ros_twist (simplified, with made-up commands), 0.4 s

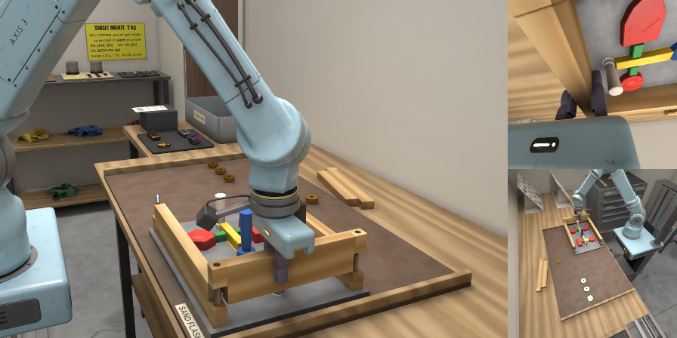R 449 -277 88, 2 2 -100, 0 100 2, 19. Base. Camera 162 -840 445, 39 86 -32, 91 -41 1

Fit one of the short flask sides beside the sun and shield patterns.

twist: {linear: {x: 0.000, y: 0.000, z: -0.019}, angular: {x: 0.00, y: 0.00, z: 0.00}}
gripper: {position: 0.000}
cmd_vel: {linear: {x: 0.000, y: 0.000}, angular: {z: 0.000}}
